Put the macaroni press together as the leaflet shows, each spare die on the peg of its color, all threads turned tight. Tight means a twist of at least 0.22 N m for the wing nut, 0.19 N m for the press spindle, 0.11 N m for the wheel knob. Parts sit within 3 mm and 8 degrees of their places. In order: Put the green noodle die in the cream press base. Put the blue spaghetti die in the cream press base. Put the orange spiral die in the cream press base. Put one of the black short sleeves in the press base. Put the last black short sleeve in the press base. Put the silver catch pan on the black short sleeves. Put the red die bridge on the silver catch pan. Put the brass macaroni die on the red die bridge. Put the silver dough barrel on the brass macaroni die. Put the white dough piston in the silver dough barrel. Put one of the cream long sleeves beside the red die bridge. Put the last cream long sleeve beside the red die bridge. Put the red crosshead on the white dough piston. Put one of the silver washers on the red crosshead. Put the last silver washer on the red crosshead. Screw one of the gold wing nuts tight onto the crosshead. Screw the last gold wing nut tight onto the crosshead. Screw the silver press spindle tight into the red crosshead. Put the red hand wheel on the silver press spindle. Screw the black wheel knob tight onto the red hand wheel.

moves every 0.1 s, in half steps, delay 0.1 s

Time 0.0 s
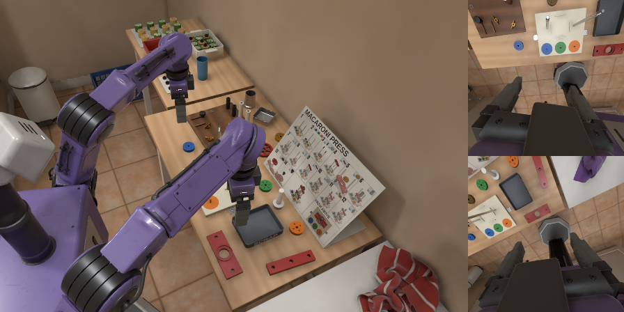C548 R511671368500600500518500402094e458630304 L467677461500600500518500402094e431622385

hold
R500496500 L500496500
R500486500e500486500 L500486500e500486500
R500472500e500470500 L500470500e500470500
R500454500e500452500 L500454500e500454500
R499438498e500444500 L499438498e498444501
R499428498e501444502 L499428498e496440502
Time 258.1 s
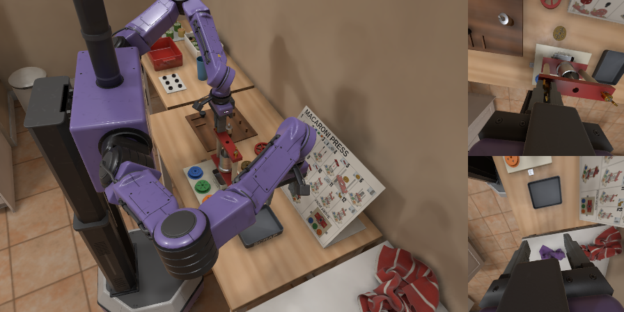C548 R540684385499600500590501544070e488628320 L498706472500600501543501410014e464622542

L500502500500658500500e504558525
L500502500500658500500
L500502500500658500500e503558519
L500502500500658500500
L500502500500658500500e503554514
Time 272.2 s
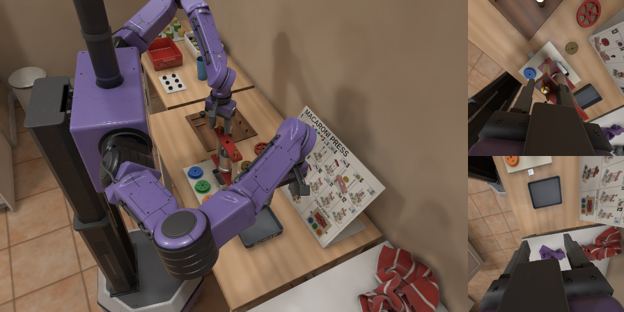C548 R540685385499600500590501544070e488628320 L498707472499600501591501460046e463614537

hold
L500500500
hold
L499500498500508500460
L499500498500548500460e503520514
L500500500500594500460
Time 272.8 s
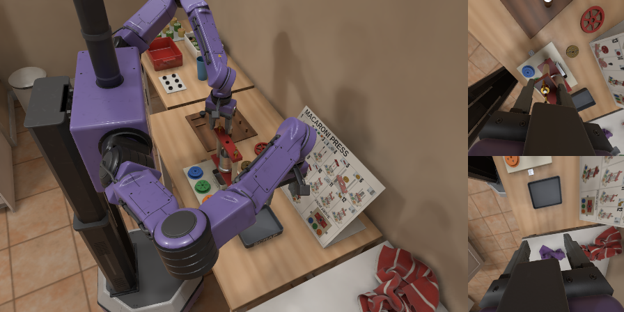C548 R540685385499600500590501544070e488628320 L498707472499600501594501466046e463613537

L502500499499634498485e508552532
L502500499500654500500
L500500500500662500500e507562535
L500500500500662500500
L500500500500664500500e504560529
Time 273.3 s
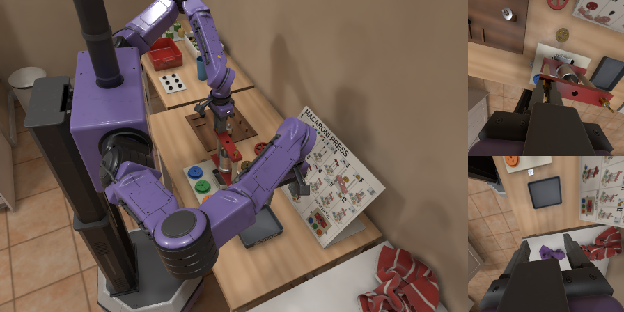C548 R540684385499600500590501544070e488628320 L498707472500600501552501414014e464621542

L500500500500664500500e504560525
L500500500500664500500
L500500500500662500500e503556519
L500500500500662500500
L500500500500662500500e504554512
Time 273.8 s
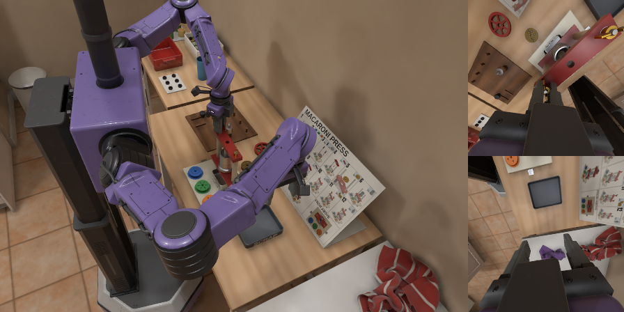C548 R540685385499600500590501544070e488628320 L498707472501600500448501414014e465632546

L500500500500664500500
L500500500500664500500e500554513
L501500502500664500500
L501500502500664500500e501552506
L501502502500664500500
